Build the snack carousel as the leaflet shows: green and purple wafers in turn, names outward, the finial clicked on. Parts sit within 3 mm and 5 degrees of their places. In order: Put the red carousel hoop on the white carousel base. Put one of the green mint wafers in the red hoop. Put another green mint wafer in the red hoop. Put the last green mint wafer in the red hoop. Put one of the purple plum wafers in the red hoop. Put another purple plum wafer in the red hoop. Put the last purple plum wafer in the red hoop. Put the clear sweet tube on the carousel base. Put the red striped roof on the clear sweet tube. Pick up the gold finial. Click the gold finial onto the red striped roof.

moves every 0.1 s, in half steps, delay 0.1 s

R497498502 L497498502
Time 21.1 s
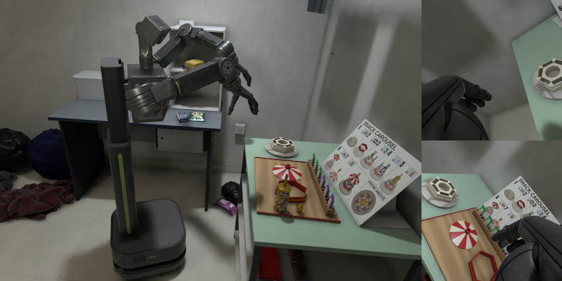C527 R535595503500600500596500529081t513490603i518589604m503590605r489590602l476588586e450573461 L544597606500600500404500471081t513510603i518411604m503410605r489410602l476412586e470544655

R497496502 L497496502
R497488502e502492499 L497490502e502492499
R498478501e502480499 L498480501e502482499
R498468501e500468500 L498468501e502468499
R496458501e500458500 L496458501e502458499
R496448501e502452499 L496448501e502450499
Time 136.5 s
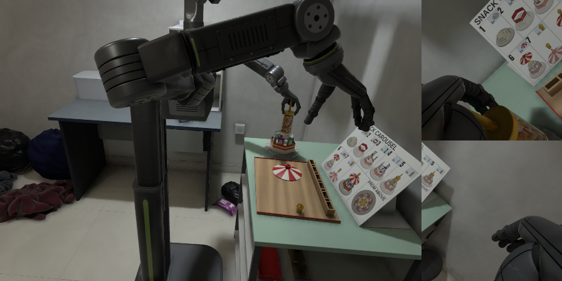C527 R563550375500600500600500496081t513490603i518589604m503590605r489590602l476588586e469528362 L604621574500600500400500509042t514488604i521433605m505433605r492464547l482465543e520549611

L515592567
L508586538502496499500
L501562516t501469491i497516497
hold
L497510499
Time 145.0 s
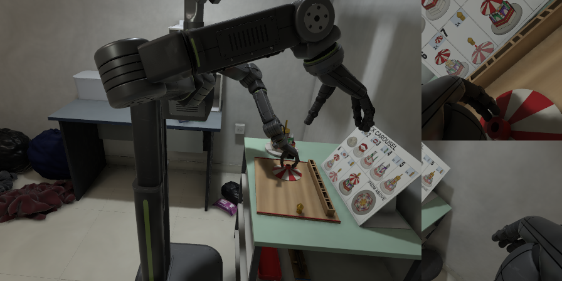C527 R563550375500600500600500496081t513490603i518589604m503590605r489590602l476588586e469528362 L599667525500600500400500505032t513485605i520440605m505439605r492467555l482467550e550579582

Lt500496500i500505500m500505500
Lt500496500i500505500m500505500
Lt500495500i500505500m500505500
Lt500495500i500505500m500505500
Lt500495500i500505500m500506500
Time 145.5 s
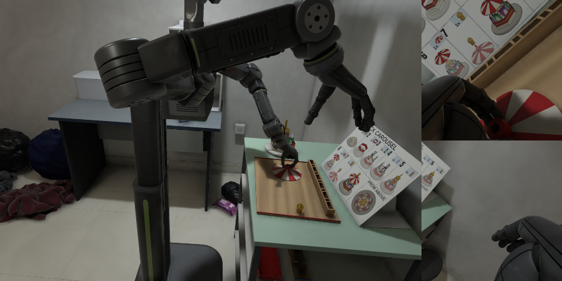C527 R563550375500600500600500496081t513490603i518589604m503590605r489590602l476588586e469528362 L599667525500600500400500505019t513479605i520447606m505446606r492467555l482467550e551579582

Lt500496499i500502499m500502499
L499496503t500490497i499504498m500504497r500499498l500500499
L500478507502502499500t501484495i498506497m499506496r500500497l500500498
L500452514502506499500
L502422535500512500500i499508498m499508497r500500498l501500498e488440547
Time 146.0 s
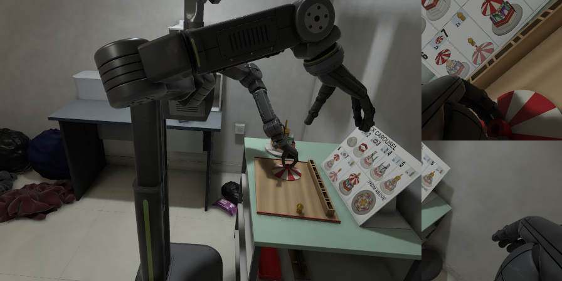C527 R563550375500600500600500496081t513490603i518589604m503590605r489590602l476588586e469528362 L599665525500600500400500506016t513477604i520449605m505447605r492466553l482467548e550577584

L504402557500516500500m500508497r500500498l501500498e474420565
L509392578500520500500r500500498e459408575
L509394590500520500500r500500498l500500498e446412574
L511398596498522501500
L510402599498522501500t501485496r500500498l500500498
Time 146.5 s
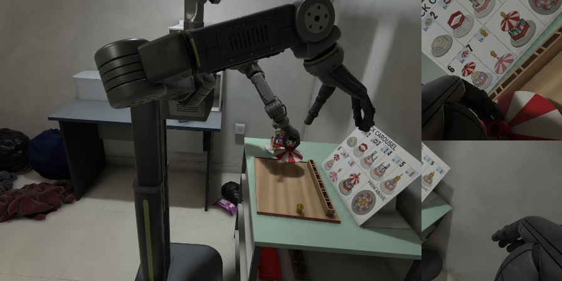C527 R563550375500600500600500496081t513490603i518589604m503590605r489590602l476588586e469528362 L600645539501600501402500518016t513477604i520449605m505448605r492467550l483467545e541559599

L511402600500522500500
L511404603500522500500e419454551
L512406605500522500500r500499499l500499499e416476544
L512414609500522500500e426488537
L514432618500522500500e438492526
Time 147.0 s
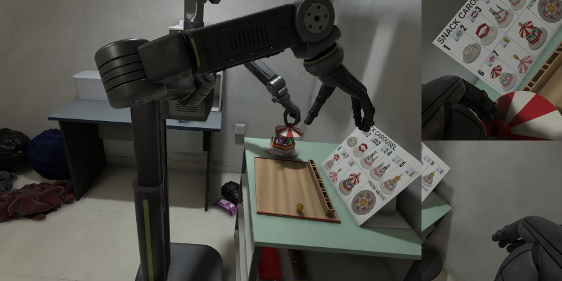C527 R563550375500600500600500496081t513490603i518589604m503590605r489590602l476588586e469528362 L603625561500600501406500534016t513477604i520449605m505448605r492466548l482466544e524550610

L515456620500520500500e456496517
L511492600500518500500r499499499l500499499e479502509
L507518572500514500500e499506503
L502524539
hold
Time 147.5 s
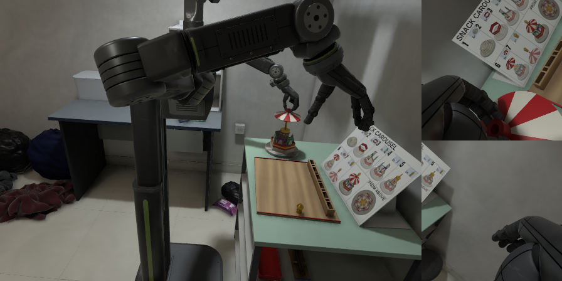C527 R563550375500600500600500496081t513490603i518589604m503590605r489590602l476588586e469528362 L606620582500600500412500547016t513477604i520449605m505448605r491465547l482465543e519550611

hold
hold
L497498499
hold
hold
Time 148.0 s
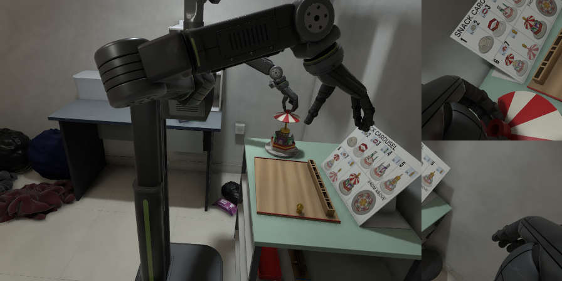C527 R563550375500600500600500496081t513490603i518589604m503590605r489590602l476588586e469528362 L606621583500600500412500547016t513477604i520449605m505448605r491465547l482465543e519550611

L499500498
L498500497
hold
hold
hold
L500498500496492501500
